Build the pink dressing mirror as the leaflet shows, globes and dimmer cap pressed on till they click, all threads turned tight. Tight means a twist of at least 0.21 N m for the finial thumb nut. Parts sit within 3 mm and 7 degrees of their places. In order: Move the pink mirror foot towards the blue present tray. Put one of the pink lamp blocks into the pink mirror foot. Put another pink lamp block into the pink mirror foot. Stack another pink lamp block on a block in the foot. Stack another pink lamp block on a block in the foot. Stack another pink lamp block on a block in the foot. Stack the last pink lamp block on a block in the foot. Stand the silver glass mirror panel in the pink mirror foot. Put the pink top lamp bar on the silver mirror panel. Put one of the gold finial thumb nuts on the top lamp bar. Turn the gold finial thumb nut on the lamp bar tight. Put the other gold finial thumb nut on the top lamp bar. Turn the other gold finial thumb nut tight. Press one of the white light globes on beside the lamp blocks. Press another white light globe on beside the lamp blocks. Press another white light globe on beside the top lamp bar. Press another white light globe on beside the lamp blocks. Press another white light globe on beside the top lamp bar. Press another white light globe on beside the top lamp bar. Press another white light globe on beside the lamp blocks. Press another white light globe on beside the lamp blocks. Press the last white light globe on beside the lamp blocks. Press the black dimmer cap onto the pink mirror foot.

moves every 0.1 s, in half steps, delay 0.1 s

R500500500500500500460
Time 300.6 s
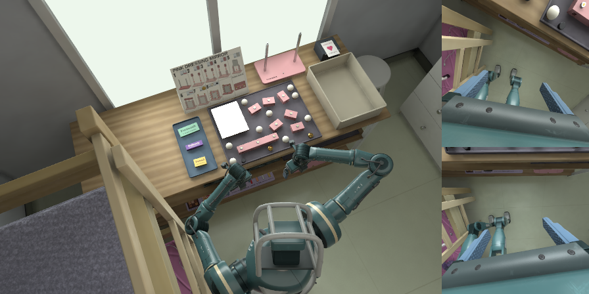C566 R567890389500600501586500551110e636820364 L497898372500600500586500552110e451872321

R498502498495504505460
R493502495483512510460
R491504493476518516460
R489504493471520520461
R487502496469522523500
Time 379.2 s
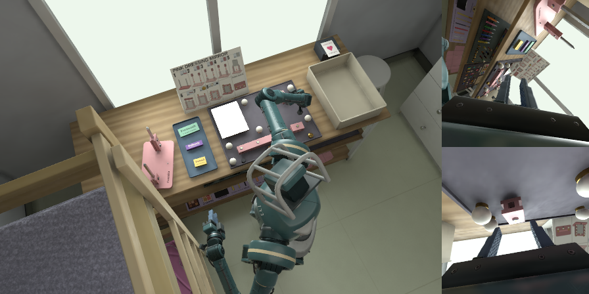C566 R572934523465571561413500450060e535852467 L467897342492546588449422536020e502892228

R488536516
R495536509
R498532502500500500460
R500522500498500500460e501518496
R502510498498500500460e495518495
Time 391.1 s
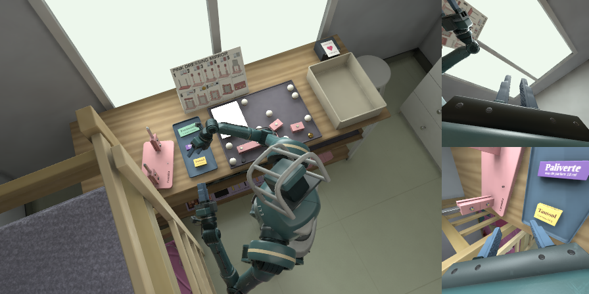C566 R439917426447577465560563550060e538902438 L459843361482474595464412469020e493909259

R590506564447540451500 L481404454526496498500
R588506566448540449500 L483422452520496497500
R588506566452540446500e535476531 L486448462514498496500
R590506564456538444500e548452552 L493478483
R585502559462532447500e546444556
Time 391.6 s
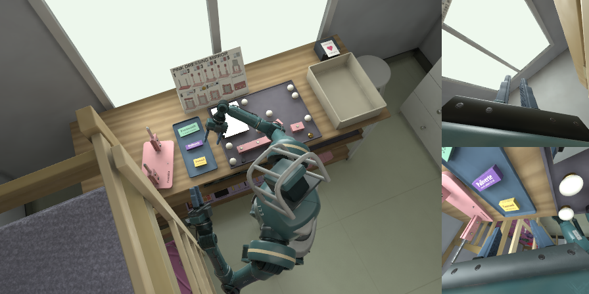C566 R465919445467575442594533489060e549899445 L454820349479454586463422450020e487907265

R574502550469526454500e537448545
R549502531479518469500e525462531
R520498515492508485500
R505500503
hold
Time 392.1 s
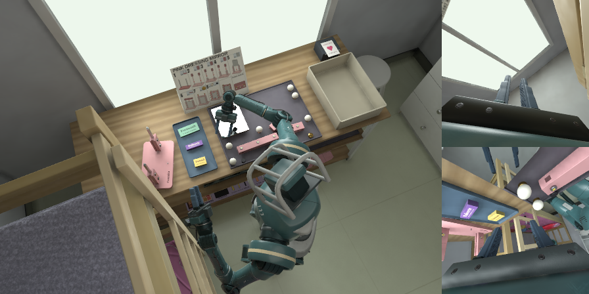C566 R479919454477570432595500468060e557887455 L454820349479454586463422450020e487907265

hold
B500500497
B500500488
B500500475
B500500461
B500500449
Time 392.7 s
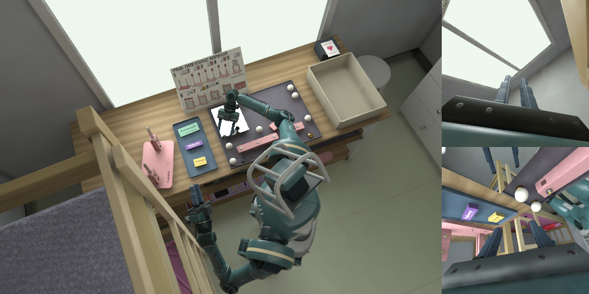C566 R484919457475571434594500465060e562887455 L454820353482454587462422451020e484907267

B500500440
B500500433
B500500428
B500499426
B500499426
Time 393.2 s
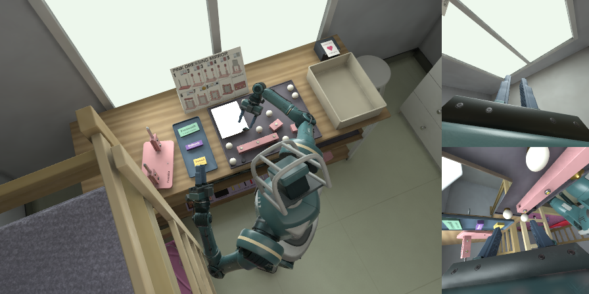C566 R514919469460570441583500444060e589887449 L462820375503454589451422461020e471907285

B500500430
L500500498 B500500435
B500500443
B500500453
B500500465
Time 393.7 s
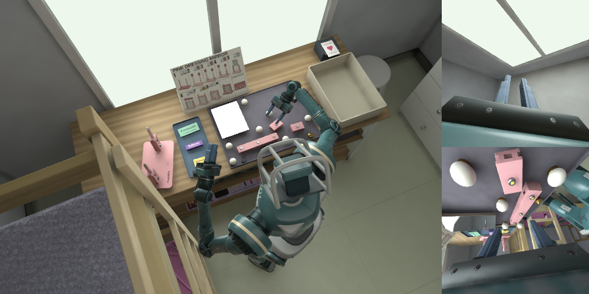C566 R550919475446570453566500425060e618887436 L475820397525454585443422475020e461907307

B500500478
hold
hold
hold
hold
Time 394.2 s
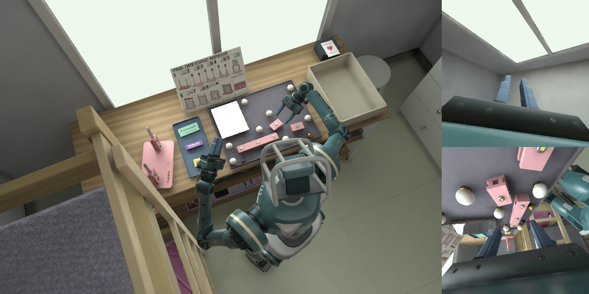C566 R560919474443570457560500420060e625887431 L480820402532454583441422479020e459907314

hold
R500528512
R497558525
R493570525
R493562519
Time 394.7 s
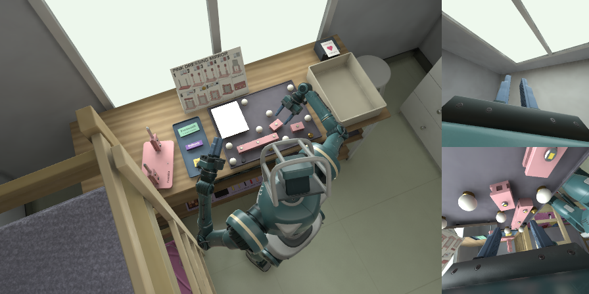C566 R560925477443570457561500420060e622889432 L480820402531454583441422479020e459907314

R495538511
hold
hold
R500500500
R498502498
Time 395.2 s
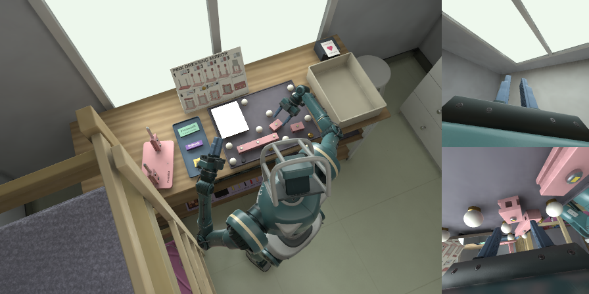C566 R559934480443570457561500420060e617890433 L480820402531454583441422479020e459907314

R487516492
R478530485500498498500
R478536485
R485536492
R493536495
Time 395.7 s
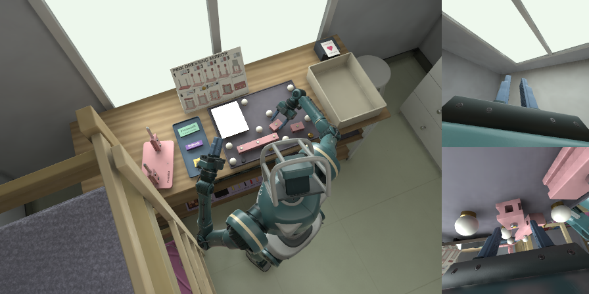C566 R554940477445571456561499421060e615893432 L480820402531454583441422479020e459907314

R498532498502500500460
R500522500502500500460
R500510500500500500460
R500502500500500500460
R500500500500500500460
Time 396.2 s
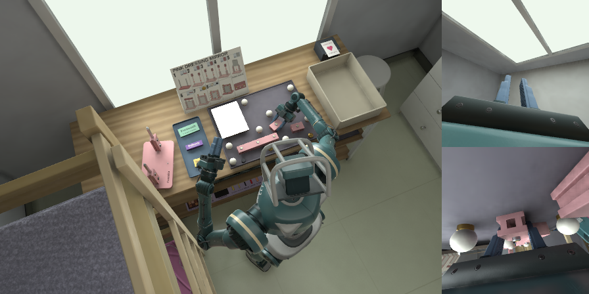C566 R554946477445571457561500421044e613894432 L480820402531454583441422479020e459907314

R500500500500500500490
R500500500500500500490
R500500500500500500490
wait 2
R500466500 L493480497507500493500
R498428502502500502500 L485458492516498484500
R489406508511494505500 L476442485521498477500
R472402514520488509500 L469440480522498473500
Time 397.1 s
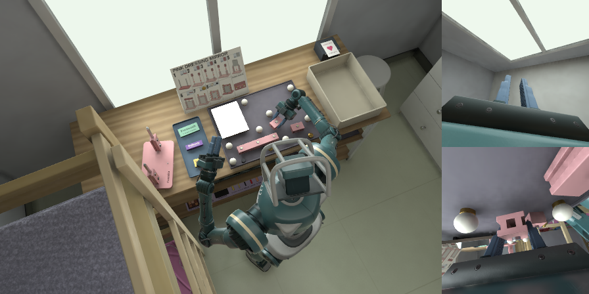C566 R554936477444572458562502421043e615893432 L478814401527446580435429473020e461908317

R451406525535480515500 L464462477520498473500
R436416533548472521500 L466488475515500476500
R428420536556468522500 L479500483508500485500
R427424539559466520500
R425428541563464515500
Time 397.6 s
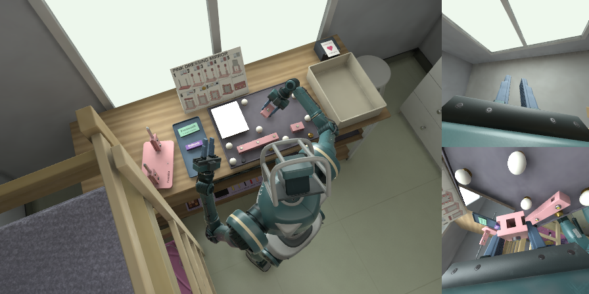C566 R538912485440576475574541447043e613888437 L470807395514432571423447464020e470911322

R421430544564464513500
R419430544566462509500
R419432544568462507500
R419434544569462502500
R417434544570460498500
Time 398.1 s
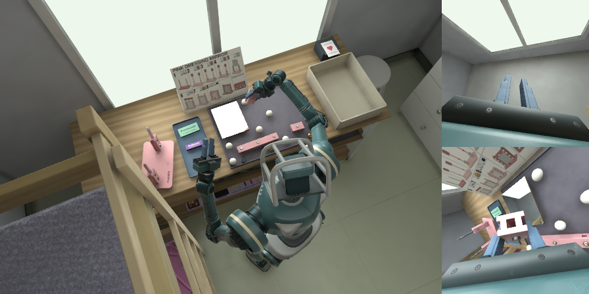C566 R517893497438578501578562509043e600882446 L471807396514432571423447464020e470911322

R418434546570460494500
R420434546569460490500
R419434544568462484500
R421434544566464480500
R433440538558470482500
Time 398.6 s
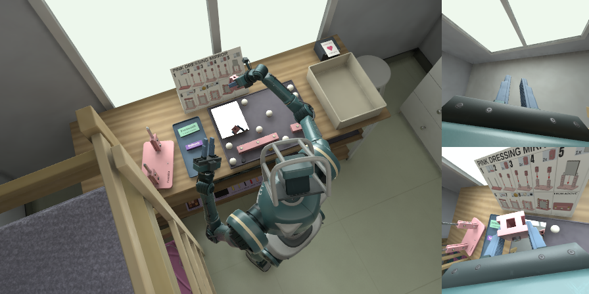C566 R494875509440575529567527569043e582871453 L471807396514432572424447464020e470911322

R448452530544476486500
R470474516525486490500
R491492505
hold
hold
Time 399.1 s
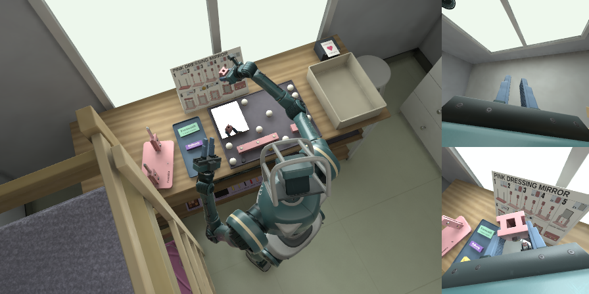C566 R485866514442571540557499582043e571862454 L471807396514432572423447464020e470911322

hold
B500500501
B500500507
B500500519
B500500532
B500500545
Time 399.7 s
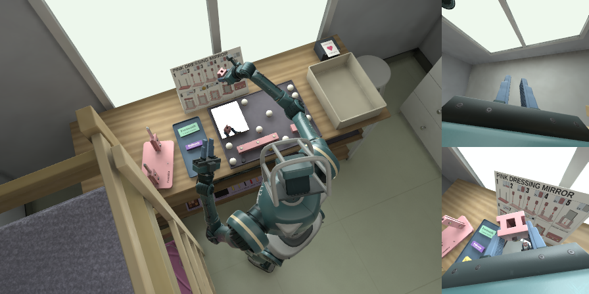C566 R480866512441571539555500584043e569862455 L469807394512432572425446462020e470911320

B500500555
B500500564
B500500570
R500498500 B500500573
B500500574
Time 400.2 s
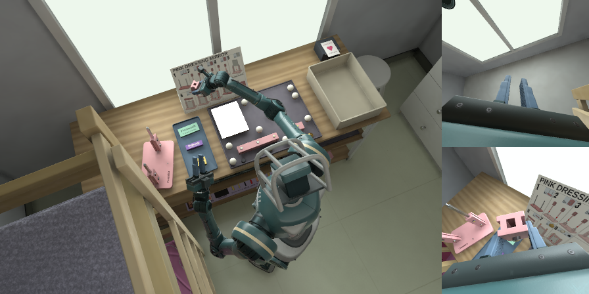C566 R448866496435571527538500592043e542862455 L459807377499432573433446449020e475911302

B500500572
B500500568
B500500561
R500500500500500502500 B500501553
B500501542
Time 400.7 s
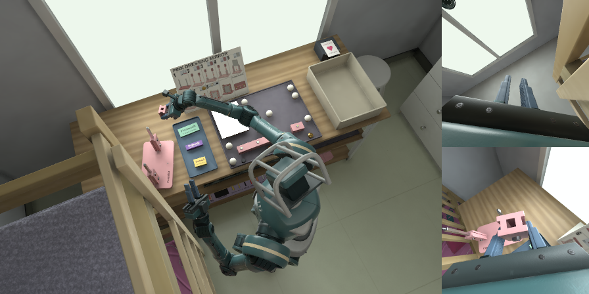C566 R406866459430571507510500600043e510862449 L451807348478432569451446431020e486911283

B500500530
B500500516
hold
hold
R482506515 B500500500
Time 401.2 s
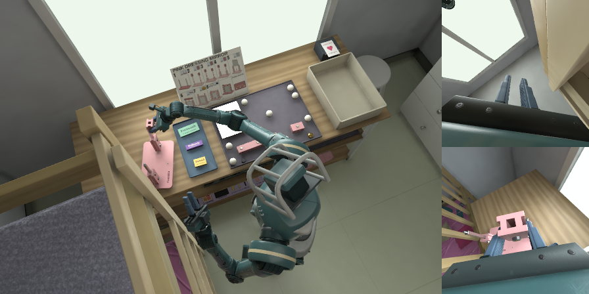C566 R394866443429571500500500600043e500862444 L450807338471432567458446427020e492911277

R464514527
R456518531
R462520530502502502500
R477520521
R489524510
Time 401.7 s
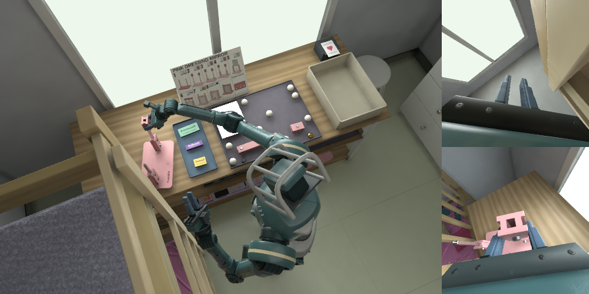C566 R386870450429571500500500600043e494858439 L450807338471432567458447427020e492911277

R496526503
R498526500
R500526500
R500524500
R500516500
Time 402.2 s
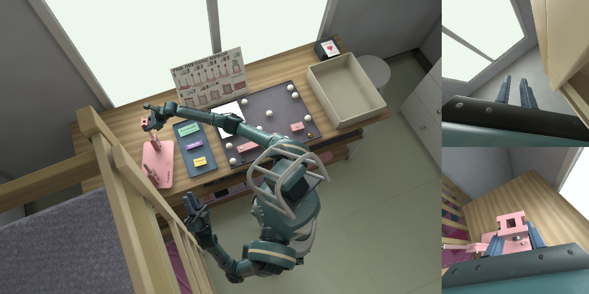C566 R384877451429570501501499600043e494861438 L450807338471432567458447427020e492911277

hold
hold
hold
R504526501
R504554501
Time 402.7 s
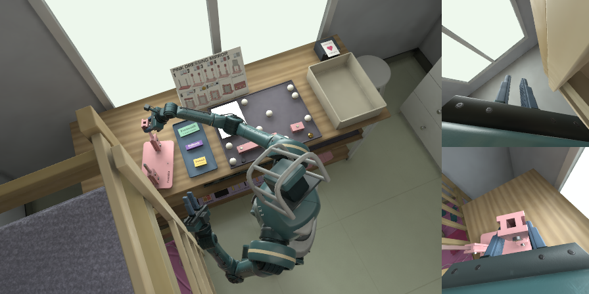C566 R384879451428570501501499600043e494862438 L450807338471432567458447427020e492911277

R504574501
R504578501
R504570501
R504560501
R504548501
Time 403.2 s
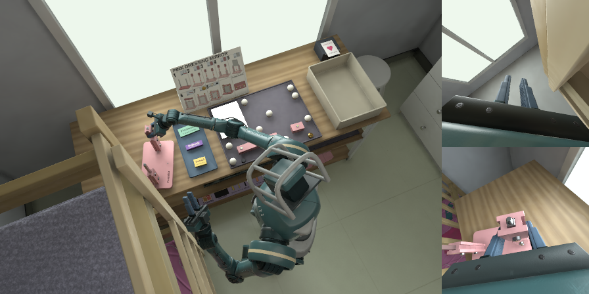C566 R384896451429570501500499600043e496869436 L450807338471432567458447427020e492911277

R504536501
R504520501
R504508501
hold
hold
R504504501500500500517
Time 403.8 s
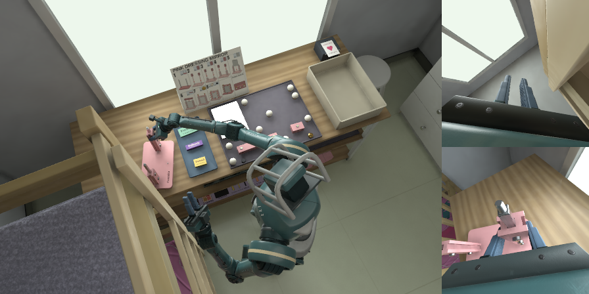C566 R384904451429570501500499600043e496871435 L450807338471432567458447427020e492911277

hold
hold
hold
hold
hold
R516492502
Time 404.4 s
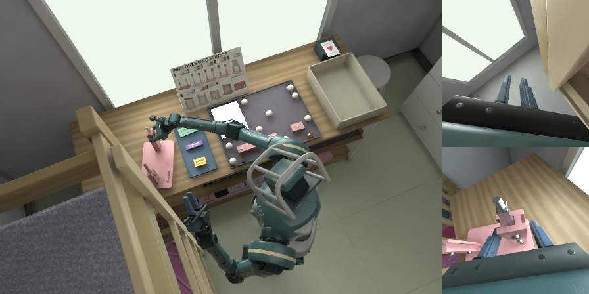C566 R384904451429570501500499600060e497872435 L450807338471432567458447427020e492911277

R544482500
R575482501500500498500
R594490507501500494500e583526561
R601504514503500490500
R604520520502500486500
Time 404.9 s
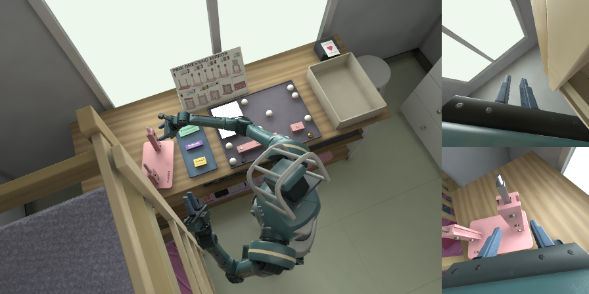C566 R399901452430572502501498600060e510878445 L450807338471432567458446427020e491911277

R604526521502498484500
R604528523502498484500
R605526525503498481500
R605524527503498481500
R605524527503498481500
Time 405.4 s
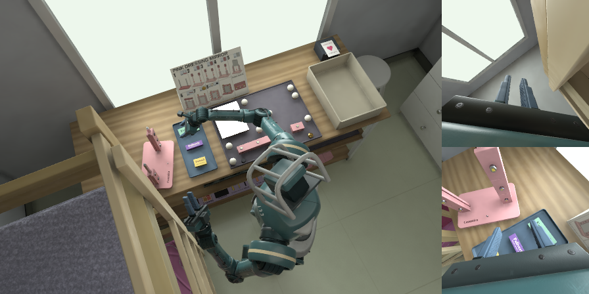C566 R424907457440580503500496600060e533879457 L450807338471432567458446427020e491911277

R605522527503498481500
R605520527501498480500
R605520529501498480500
R607518529503498479500
R607518527505498479500
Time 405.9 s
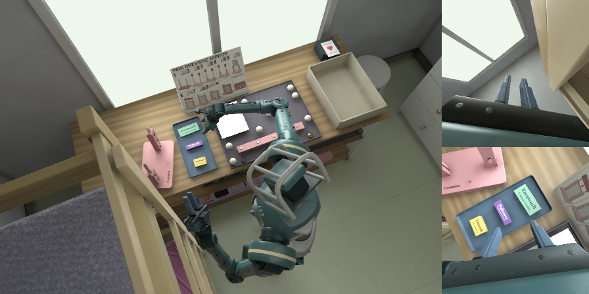C566 R455913465456590505497493600060e555869465 L450807338471432567458446427020e491911277

R605516527503498479500
R605514527503498477500
R607514527503498477500
R609514527503496475500e515374492
R609512527505496475500e510402484
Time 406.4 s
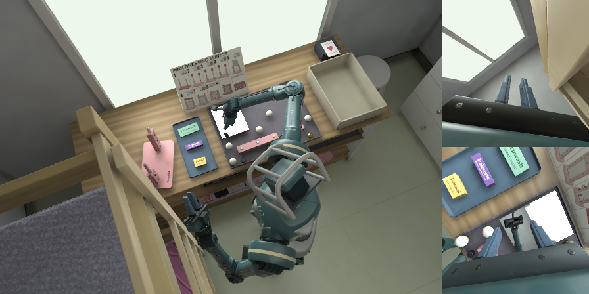C566 R485918473474596508493490599060e569837468 L450807338471432567458446427020e491911277

R607510525505498475500e505418481
R610512523502498473500e503434481
R610512521502496473500
R610512519504496471500
R609512517504496469500
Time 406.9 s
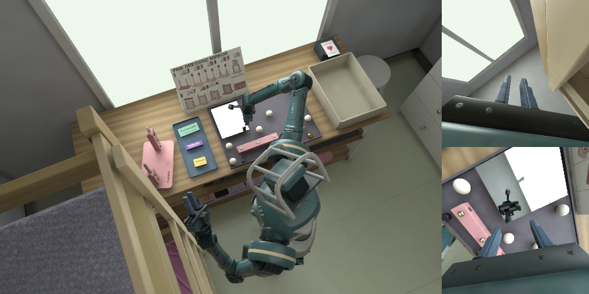C566 R514921479497599511488489599060e571816464 L450807338471432567458447427020e492911277

R611512514504496469500
R612512508503496467500
R611514502503496465500
R611516498503496465500
R610518492503496463500
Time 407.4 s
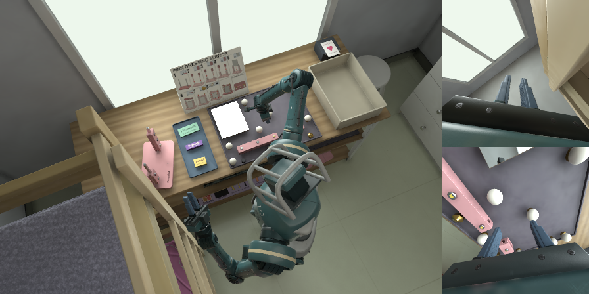C566 R545925482526595514481491598060e569809461 L450807338471432567458447427020e492911277

R605518485503496463500
R600520476501496464500
R594522468501496462500
R582522466501498465500
R566522466502498469500
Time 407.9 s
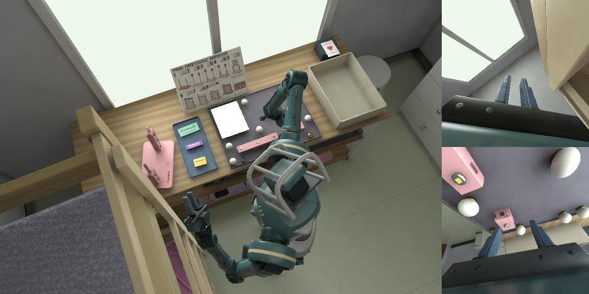C566 R573930477556581518475497597060e565814464 L450807338471432567458447427020e492911277

R545516475501498480500
R519506489501500492500
hold
hold
hold
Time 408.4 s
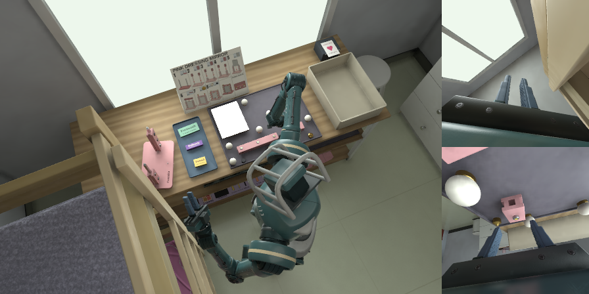C566 R584933472568571519474500596060e565822467 L450807338471432567458447427020e492911277

hold
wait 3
R513516506500500498500
R526532512
R526540512
R518538510
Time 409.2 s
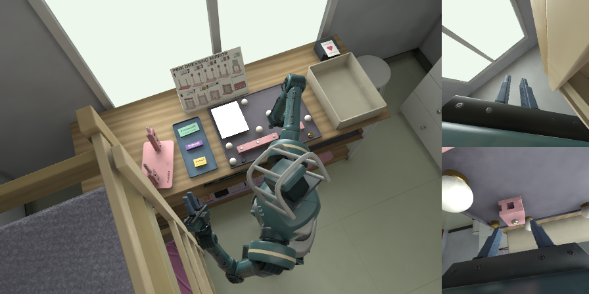C566 R587938474569570519474500597060e566825467 L450807338471432567458446427020e492911277

R509538505
R504534501500500500460
R500522500500500500460
R500510498500500500460
R500502498500500500460
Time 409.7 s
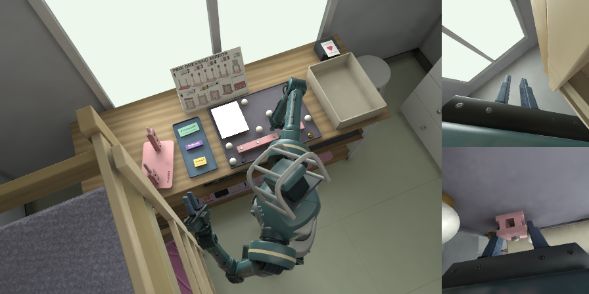C566 R589946475569570518474500597045e568834468 L450807338471432567458446427020e492911277

R500502500498500500490
R500502500498500500490
R500502500500500500490
hold
hold
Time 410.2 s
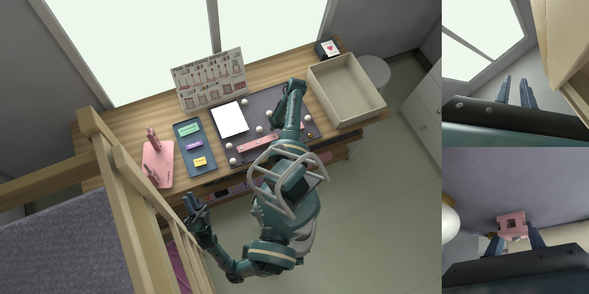C566 R589946475569570518474500597043e569835468 L450807338471432567458447427020e492911277

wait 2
R500468500
R496434503498498502500
R480424515501490506500
R462436530501482510500
R442466547500474516500
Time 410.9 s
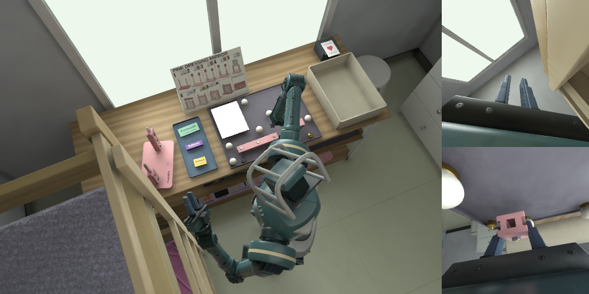C566 R588937476567571519472500596043e565822467 L450807338471432567458447427020e492911277

R429496557501466520500
R422508560501462522500
R419506558501462522500
R419500556503462520500
R417494552503460520500
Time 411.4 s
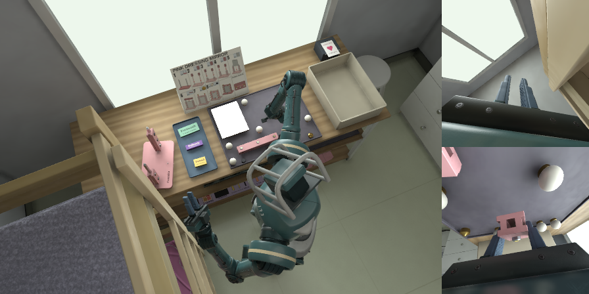C566 R568932491543582538444491582043e564815465 L450807338471432567458447427020e492911277

R414488549505458518500
R412484547507458517500
R409480543507456517500
R411476541508456515500
R412470537510456513500
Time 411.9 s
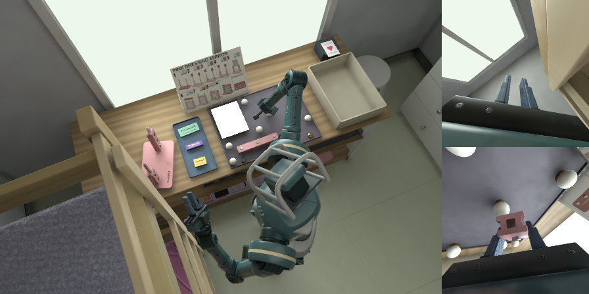C566 R544928504511584553419477554043e565813464 L450807338471432567458447427020e492911277

R409466531512454512500
R411462529514452510500
R411458527514450510500
R410454521515450508500
R411450517519450507500
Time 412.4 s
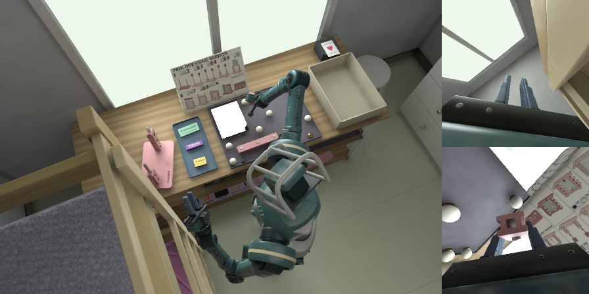C566 R520919512477577559407464510043e567812463 L450807338471432567458446427020e492911277

R413446510523448505500
R416444506525446505500
R417440502527444502500
R419438495530442500500
R420434489536440499500
